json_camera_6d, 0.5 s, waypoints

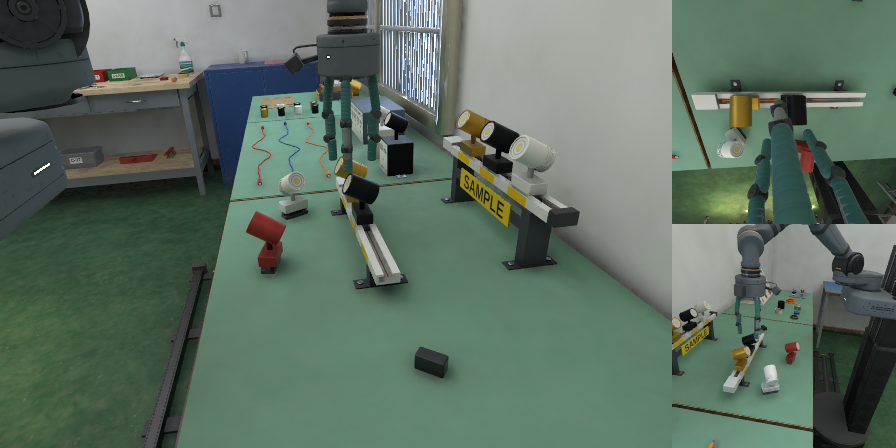R 26 -119 756, 4 90 43, 78 24 -58, 66. Camera 382, -5 -90 -44
{"arm": {"position": [0.026, -0.119, 0.756], "rotation": [0.624, -0.357, 0.695, 0.780, 0.241, -0.577], "gripper": 0.066}}

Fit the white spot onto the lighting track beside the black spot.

{"arm": {"position": [-0.013, -0.138, 0.788], "rotation": [0.088, -0.431, 0.898, 0.995, 0.003, -0.096], "gripper": 0.066}}
